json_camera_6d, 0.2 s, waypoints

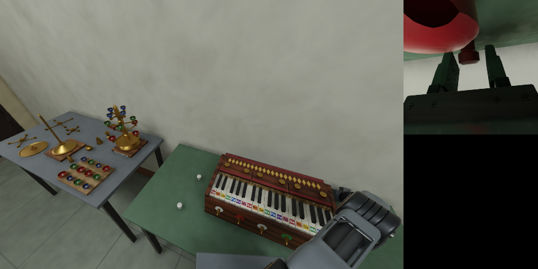R 727 330 811, 26 21 94, -92 -23 30, 40. Base. Camera 792, 0 -79 -62
{"arm": {"position": [0.727, 0.330, 0.811], "rotation": [-0.284, 0.949, -0.136, -0.924, -0.233, 0.303], "gripper": 0.040}, "base": [0.000, 0.000, 0.000]}

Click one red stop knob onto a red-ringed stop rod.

{"arm": {"position": [0.728, 0.333, 0.813], "rotation": [-0.283, 0.950, -0.135, -0.924, -0.232, 0.304], "gripper": 0.040}, "base": [0.000, 0.000, 0.000]}
